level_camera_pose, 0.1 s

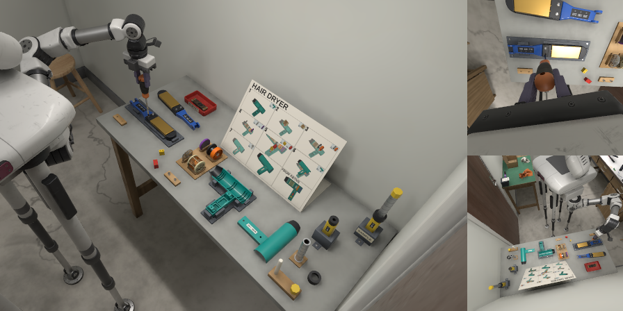R -291 809 1065, 0 100 1, 87 0 -50, 31. Base. Camera 1021, 5 75 66, 100 -7 0
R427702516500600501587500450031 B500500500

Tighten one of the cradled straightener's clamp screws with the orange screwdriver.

R427703516500600500548500412021
